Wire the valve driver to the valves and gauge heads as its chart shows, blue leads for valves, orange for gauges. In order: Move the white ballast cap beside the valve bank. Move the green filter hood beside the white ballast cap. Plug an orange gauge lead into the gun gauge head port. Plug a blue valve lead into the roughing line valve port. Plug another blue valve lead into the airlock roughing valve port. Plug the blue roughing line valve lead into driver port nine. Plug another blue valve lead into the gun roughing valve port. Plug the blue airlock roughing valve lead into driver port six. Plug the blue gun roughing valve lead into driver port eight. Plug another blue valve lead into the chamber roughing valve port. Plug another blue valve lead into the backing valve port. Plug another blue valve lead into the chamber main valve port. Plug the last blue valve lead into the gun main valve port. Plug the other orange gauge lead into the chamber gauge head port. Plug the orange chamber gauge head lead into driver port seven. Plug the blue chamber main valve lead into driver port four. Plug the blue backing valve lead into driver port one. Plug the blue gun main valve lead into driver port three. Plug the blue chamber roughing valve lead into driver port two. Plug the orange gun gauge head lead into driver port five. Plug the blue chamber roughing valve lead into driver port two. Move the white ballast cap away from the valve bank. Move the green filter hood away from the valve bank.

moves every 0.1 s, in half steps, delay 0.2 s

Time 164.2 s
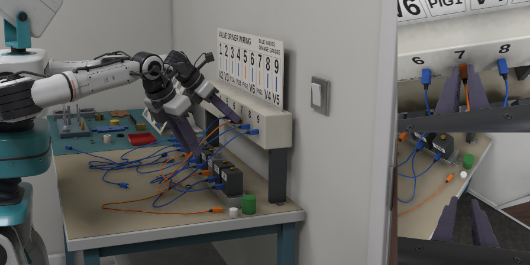C514 R500598616539586532564500423023e410551555 L532598703569569521528500404013e434561743

hold
hold
hold
L496498498
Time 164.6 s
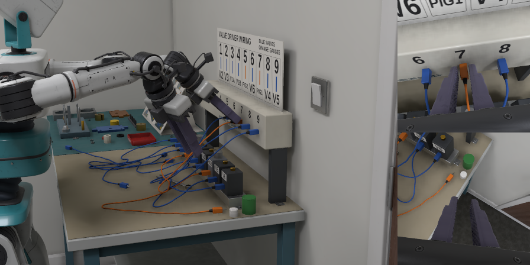C514 R500598616539586532564500423023e410551555 L532598703570569520528500404020e434561744

L480488493
L458480495
L433482512500498502500e497490550
L418490535498494504500e491492573
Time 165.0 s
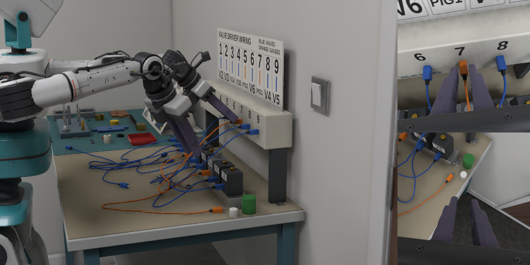C514 R500598616539586532564500423023e410551555 L525595702570569521528500404020e434561747

L420504559498492506500
L427516577499490508500
L431522583497488508500
L431524585497488508500
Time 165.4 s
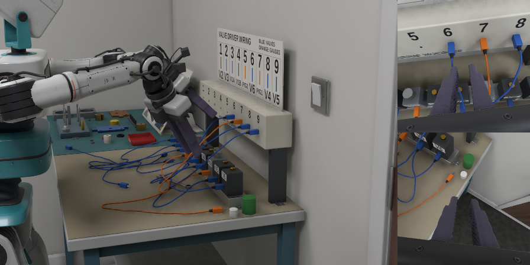C514 R500598616539586532564500423023e410551555 L510596714567571523533500406020e432561764

L431524585499490510500e467510576
L433522585499490508500
L433522583497488508500
L431524583497488508500
